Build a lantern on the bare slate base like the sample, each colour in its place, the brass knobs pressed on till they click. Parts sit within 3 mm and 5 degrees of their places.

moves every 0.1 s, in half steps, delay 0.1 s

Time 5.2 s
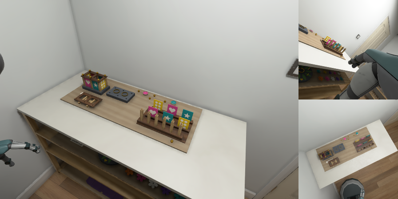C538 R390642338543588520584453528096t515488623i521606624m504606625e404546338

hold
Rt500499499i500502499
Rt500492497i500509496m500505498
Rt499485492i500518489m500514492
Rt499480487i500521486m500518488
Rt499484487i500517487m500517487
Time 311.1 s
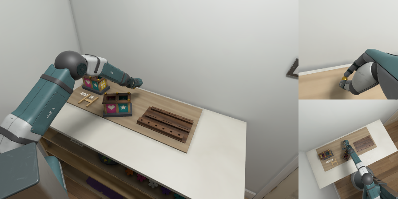C538 R482655480474582552589500545002t515535624i516560625m506545562e440565375

R459450414
R457452415
R457452415
R459452414
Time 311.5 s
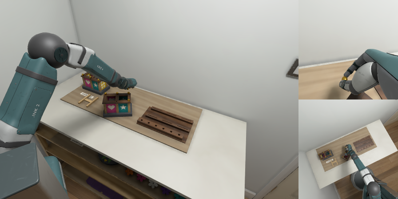C538 R474645462475582552589500545003t515535624i516560625m506545562e434548362

R459456414499500502500
R459468414
R459482416
R468508434
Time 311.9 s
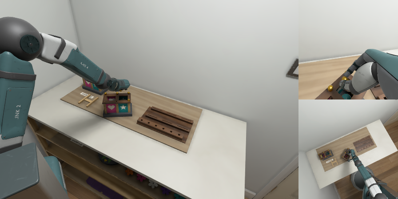C538 R464637442475582552590500544002t515535624i516560625m506545562e425534343

R479532455500500500500
R491544480
R495538493
R498522499
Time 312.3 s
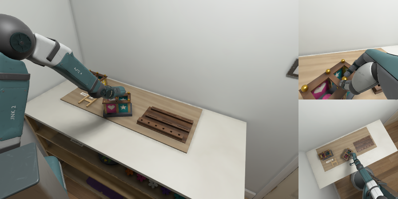C538 R461644436475582552590500544002t515535624i516560625m506545562e426534344

hold
hold
hold
R500504500
R501510498
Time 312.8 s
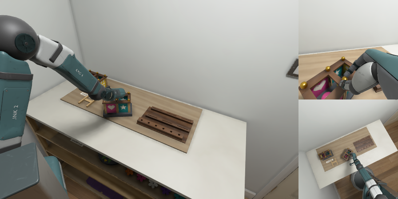C538 R461645436475582552590500544002t515535624i516560625m506545562e426534345

R501512498
R501510498
R500510500
R500510500
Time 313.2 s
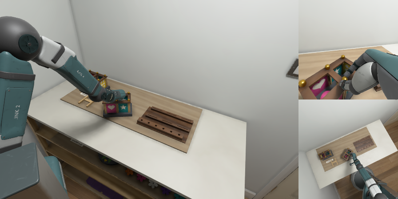C538 R462647435475582552590500544002t515535624i516560625m506545562e427535346

R500506500
R500504500
hold
R500500500
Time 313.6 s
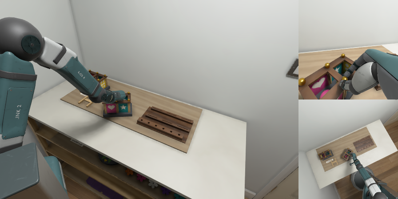C538 R461648435475582552590500544002t515535624i516560625m506545562e427536347

hold
hold
Rt501503499i500497499
Rt501500500i500499500
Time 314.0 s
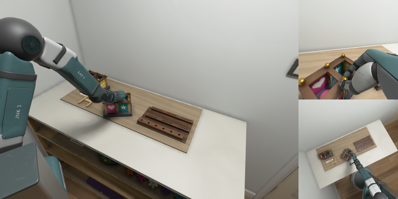C538 R461648435475582552590500544003t516535624i516560625m506545562e427536347

Rt500498500i500502500
Rt500496500i500504500
Rt500496500i500504500
Rt500496500m500500502
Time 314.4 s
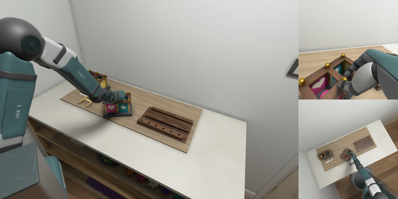C538 R461648435475582552590500544007t516532624i516563625m506545562e427536347

Rt500497500i500502500
Rm500499507
Rt500498500i500501500m500499504
Rm500499507
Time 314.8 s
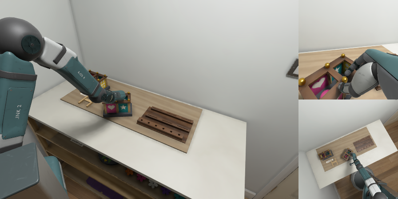C538 R461648435475582552590500544012t516528624i516566625m506544568e427536347

Rm500500505
Rm500500505
hold
R500490500
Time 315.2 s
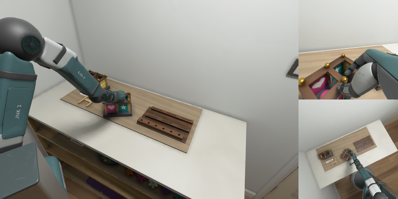C538 R461648435475582552590500544013t515527624i516566625m506543573e427536347

R501474498
R510466497495496496500t500498500i500502500
R525468494489492488500
R541478494484488482500
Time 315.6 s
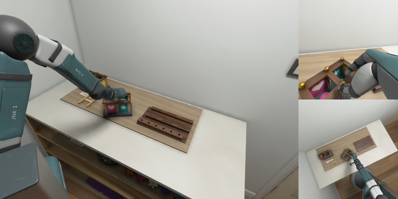C538 R463643435476583550589499545014t515526624i516567625m506543574e426534344

R551488490481484479500i499501500
R556492488477482477500
R558494488477480477500
R558494488477480477500
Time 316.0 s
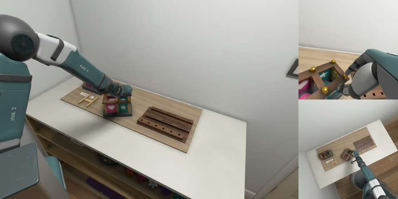C538 R474641432484593535582493556015t515525624i515568625m506543574e427533342

R558494488477478477500
R558496488476478479500
R558496488478478480500
R558496488478478480500
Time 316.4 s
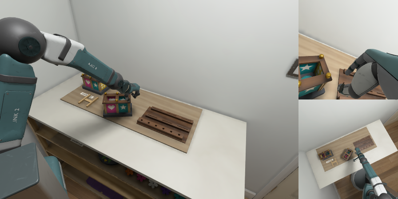C538 R486640429495598517571491570015t515525624i515568625m506543574e431535342

R557496486476476481500
R557496486476476481500
R557496486478476483500
R551496487480478487500
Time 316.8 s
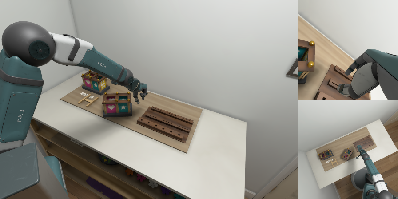C538 R498639426507600501557495582015t515525624i515568625m506543574e435537344

R541496490483482489500
R528500494489488491500
R512500497495494496500
hold
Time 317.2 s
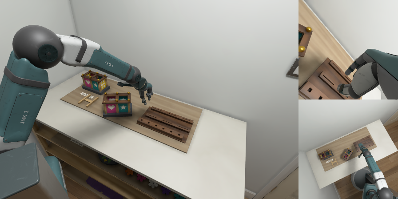C538 R506639425515599492547501588015t515525624i515568625m506543574e439539345

hold
hold
B500500503
B500500513
B500500528
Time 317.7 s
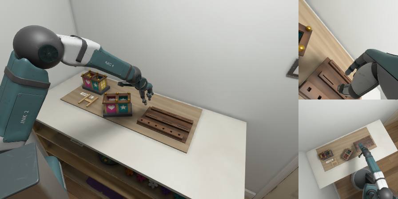C538 R506639425515599492547501588015t515525624i515568625m506543574e439539345

B500500543
R497500500 B500500555
B500500564
B500500571
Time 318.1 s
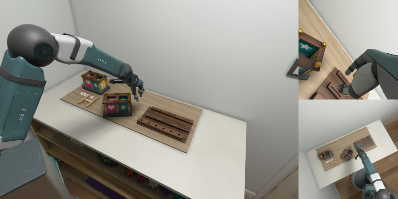C538 R487639435516599494534501594015t515525624i515568625m506543574e431539348

B500500575
R499500502 B500500577
B500500575
B500500570
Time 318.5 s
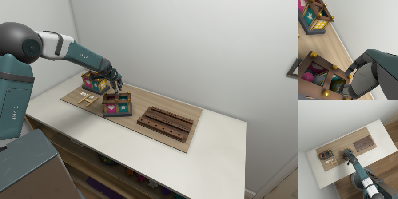C538 R455639448517599497513501599015t515525624i515568625m506543574e419539350

B500500562
R501500498 B500500552
B500500539
B500500525
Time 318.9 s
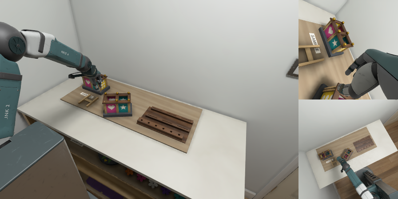C538 R429639452517599500496501600015t515525624i515568625m506543574e411539350

R502498501
B506500502
R502500501 B516500499
R497502500 B529500499
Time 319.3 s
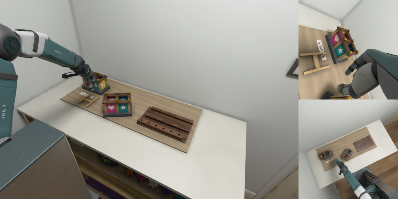C538 R424639453517599501493500600015t515525624i515568625m506543574e409539350

B540500500
B550500500
B557500500
B563500500
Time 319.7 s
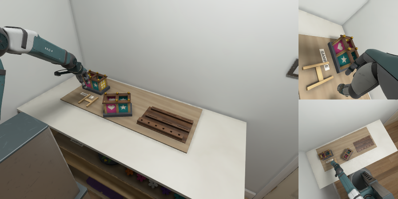C538 R411639459517599501493500600015t515525624i515568625m506543574e396539357

B567500501
B569500501
B568500501
B566500501
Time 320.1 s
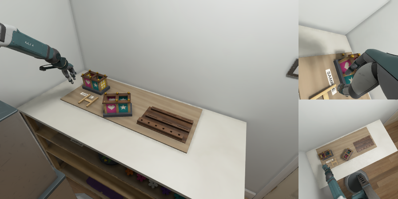C538 R382639473517599501493501600015t515525624i515568625m506543574e365539372

B561500501
B553500500
B544500500
B534500500
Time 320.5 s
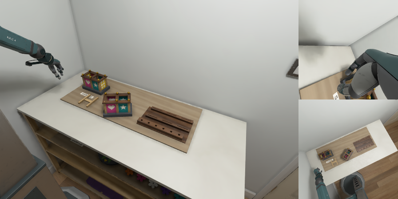C538 R362639483517598501493501600015t515525624i515568625m506543574e348539380

B523500500
B511500500
B503500494
B499500480
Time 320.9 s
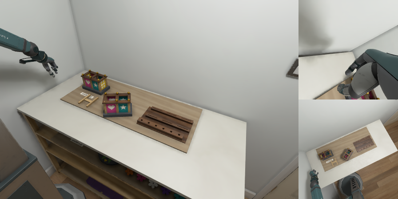C538 R353639487517598501493501600015t515525624i515568625m506543574e338539384

B499500462
R502500501 B500500447
B500500436
R503500500 B500500429
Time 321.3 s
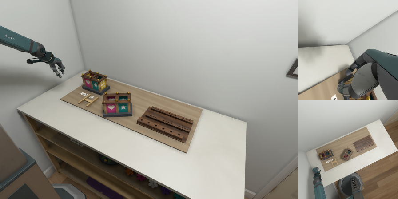C538 R368639485517599499502501600015t515525624i515568625m506543574e344539385

B500500427
B500500430
B500500438
B500500449
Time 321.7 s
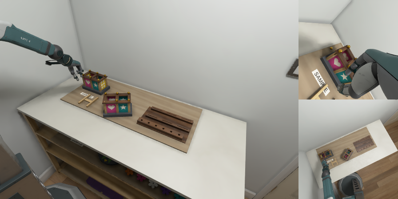C538 R403639476517598495525501597015t515525624i515568625m506543574e357539383

B500500462
R497500500 B500500479
hold
R497500500
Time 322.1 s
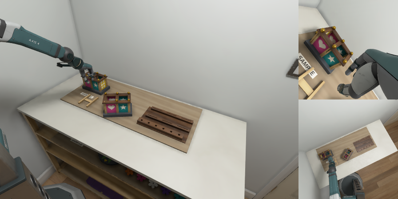C538 R416639470516599494534501594015t515525624i515568625m506543574e361539382

hold
hold
hold
R479500524500494500500
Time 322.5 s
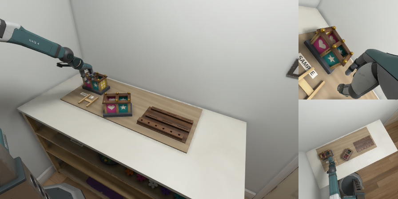C538 R415639470516599494534501594015t515525624i515568625m506543574e361539382

R457502550500488500500
R438504571500484500500
R430504582500482500500
R424502586500482500500
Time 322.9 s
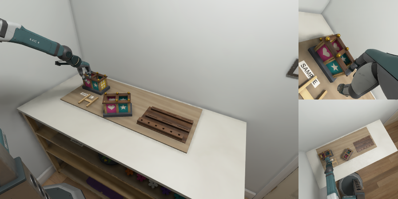C538 R406639481516599495525501597015t515525624i515568625m506543574e358542389

R422502589500482500500
R422502589501482498500
R425506588503482500500
R429514589502484501500
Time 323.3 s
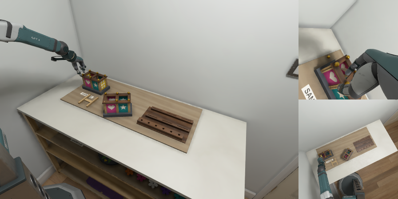C538 R393640497517598497514501599015t515525624i515568625m506543574e356547396

R439528590500488500500
R465554582502492501500
R493576573503496500500
R517592559
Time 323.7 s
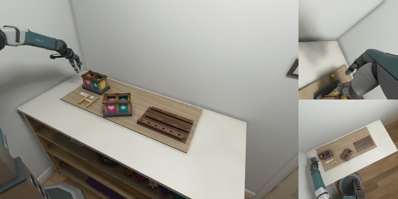C538 R381648517517599498504501600015t515525624i515568625m506543574e354564412

R530594546501502498500
R531582535
R526562525503504500500
R514536514
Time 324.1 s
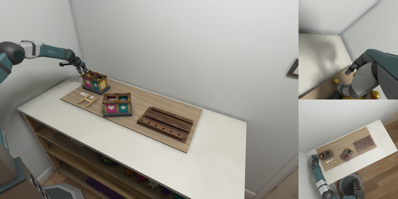C538 R386664526517598498505501600015t515525624i515568625m506543574e357578419

hold
hold
hold
hold
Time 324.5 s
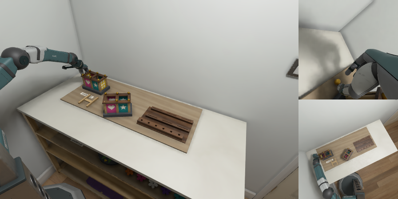C538 R388669527517599499506500600015t515525624i515568625m506543574e358583420

hold
R503500500
hold
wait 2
R501514498
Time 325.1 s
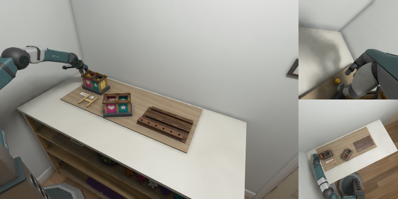C538 R388669527517598499506500600015t515525624i515568625m506543574e358583420

R501528498
R500532500
R500526500
R500514500
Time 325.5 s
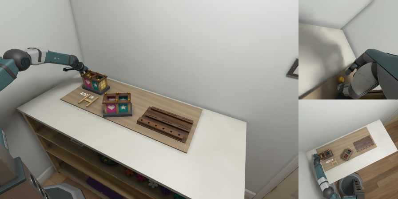C538 R388674527517598499506500600015t515525624i515568625m506543574e358586421

R500506500
hold
Rt500504500i500496500
hold
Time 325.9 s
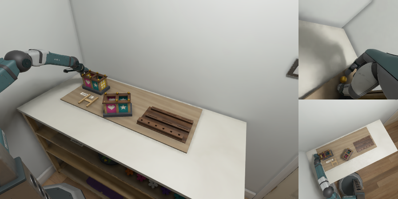C538 R388675527517598499506500600015t515525624i515568625m506543574e358587421

Ri500496500
Rt499503500i500496500
Rt499503500i500496500
Rt500503500i501495500
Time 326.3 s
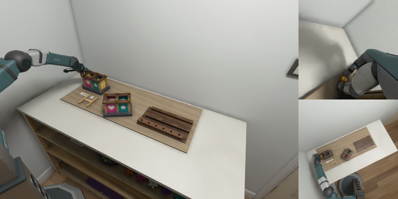C538 R388675527517598499506500600008t515530624i515563625m506543574e358587421

Rt500503500i500495500
Rt500503500i500495500
Rt500499500i500499500
Rt501503499i501496498m500500499
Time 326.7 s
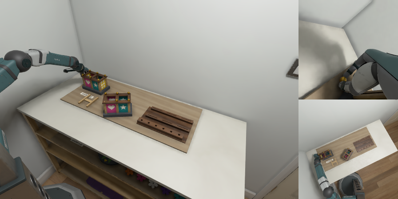C538 R388675527517598499506500600004t515532624i516559626m506543574e358587421

Rt501507498i501493497m500500497
Rt501508498
Rm500500497
Rm500500497
Rm500500497
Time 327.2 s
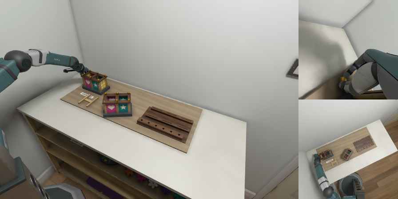C538 R388675527517598499506500600003t515532624i516557625m506544571e358587421

Rm500500497
hold
R498498499m500500497
R498478499
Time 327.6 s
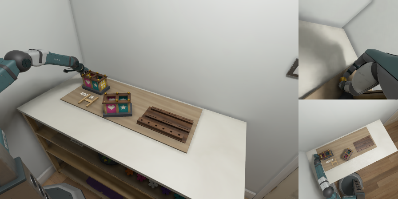C538 R388675527517598499506500600003t515532624i516557625m507544567e358587421

R495456493m500500497
R483440474498498499500
R468434454497496500500
R454430438499496502500m500501498
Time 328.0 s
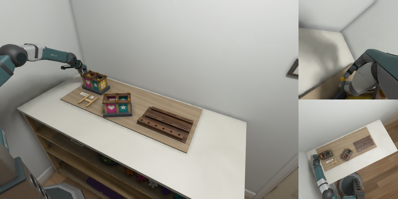C538 R385664522518598499505500600003t515532624i516557625m507544564e356574417

R453428430500496500500
R464430420
R481436414497500500500
R512452410499508502500
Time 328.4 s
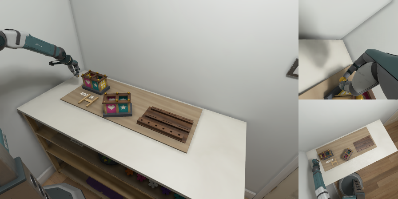C538 R378650506518598500503500600003t515533624i516557625m507545562e352553404

R544468410499512502500
R567482413497516500500
R579490417497518500500
R585494419499520502500
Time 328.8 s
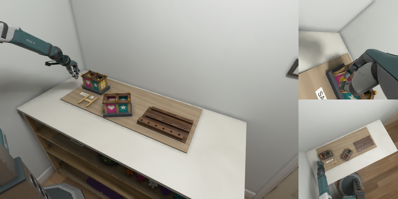C538 R389645488517598497513500599003t515533624i516557625m507545562e354543392

R585496419499520502500
R586496417498520499500
R587494419498520499500
R587494419500522500500
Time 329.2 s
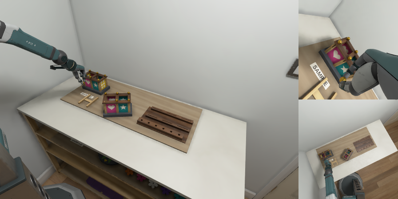C538 R404644474517598495526500597003t515533624i516557625m507545562e357540386

R586496417500522500500
R586494417498522499500
R586494417497522500500
R586494417499524502500
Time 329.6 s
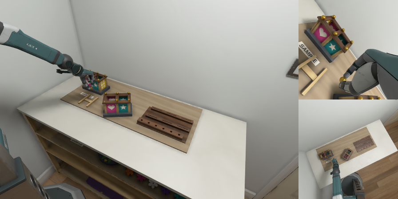C538 R421643457515599493541500591003t515533624i516557625m507545562e361537379

R586494417500524500500
R583496421498522499500
R577498426498520499500
R558506444498514499500
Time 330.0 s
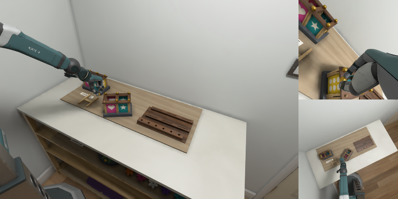C538 R437642441513599490555501583003t515533624i516557625m507545562e366536373

R537514463500510500500
R519512482
R508506493
hold
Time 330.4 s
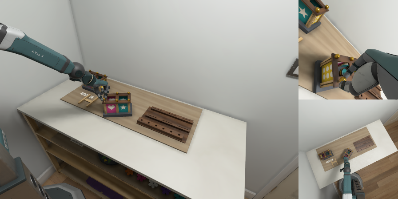C538 R444644435513599489561501580003t515533624i516557625m507545562e369537371

hold
R501502498
R500504500t501508498i501496499
R498508499
R498508499
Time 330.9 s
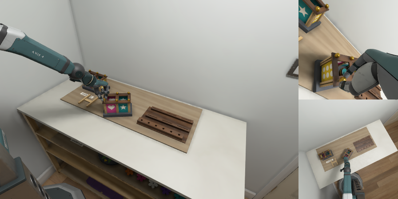C538 R444645435513599489561501580003t515533624i516558625m507545562e370537371

R500510500
R500508500
R500506500
R500504500
